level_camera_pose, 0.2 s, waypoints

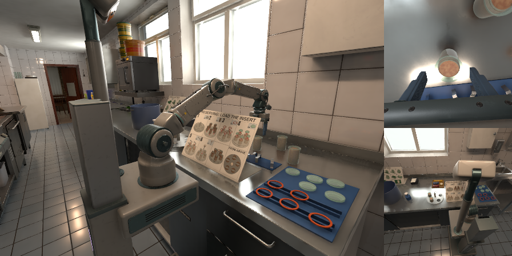R 401 312 1071, -1 100 0, 59 1 -81, 76. Base. Camera 429, -1 25 97, 100 3 0
R600578518499600500559501419076 B500500500

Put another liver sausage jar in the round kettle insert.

R600584517499600500559501419076
